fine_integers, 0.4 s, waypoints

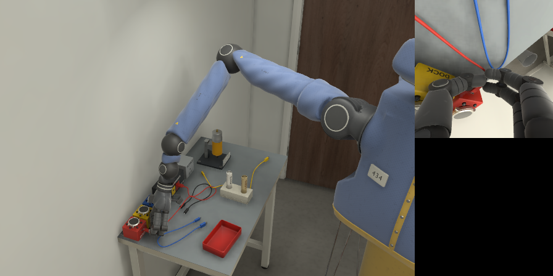R 585 -661 31, 43 15 -89, 29 91 29, 0, tips 0 -7 158, 15 10 159, -15 8 160. Base. Camera 1133 430 1243, -50 -67 -54, -79 61 -2
58468,-66072,3126,4951,26716,3225,0,0,-685,15844,1517,1026,15887,-1517,813,16038,0,0,0

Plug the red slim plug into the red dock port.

58824,-66931,3391,4768,26556,3440,0,0,-604,15687,1517,1036,15898,-1517,528,15922,-7,-1,-7
